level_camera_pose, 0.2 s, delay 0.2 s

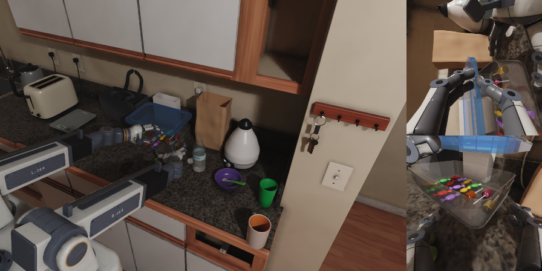R -143 855 1063, -17 33 93, 97 -11 22, 121, tips 0 -70 145, 12 69 147, -12 68 147. L -193 753 1063, 86 24 45, -21 97 -11, 0, tips 0 8 144, 12 -6 146, -12 -7 146. Camera 901, 1 58 81, 100 -2 0
R464714516483533593597489522121t500500500i500500500m500500500 L452688516586524545479597489000t500500500i500500500m500500500

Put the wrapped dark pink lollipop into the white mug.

R466711513483533593597489522092t500515500i500483500m500485500 L437689506591522534478597494000t500471481i500523487m500522488
